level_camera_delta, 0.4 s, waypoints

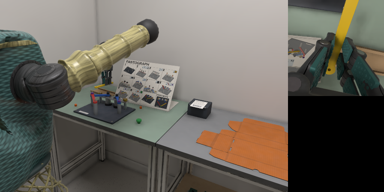R -247 435 1464, 1 100 2, -77 -1 64, 15. Base. Camera 563, 1 34 94, 100 -3 0

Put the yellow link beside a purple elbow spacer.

R524464364498539503485 B500500500
